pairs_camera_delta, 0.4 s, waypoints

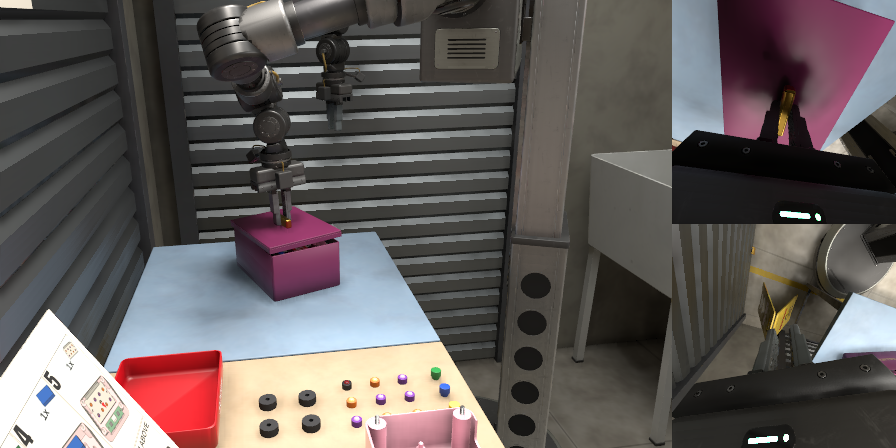R -4 -285 1699, 2 94 33, 63 25 -74, 19. L -120 -12 1302, 7 95 31, 87 -21 44, 14. Base. Camera 553, -2 -94 -33

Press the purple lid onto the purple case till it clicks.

R: position x=+1 y=+0 z=+0 rotation rx=+0.0 ry=+0.0 rz=+0.1 | L: position x=+5 y=+6 z=-2 rotation rx=-0.6 ry=-0.2 rz=+2.0 grip=-14 | base forward=+0 left=+0 turn_left=+0.0
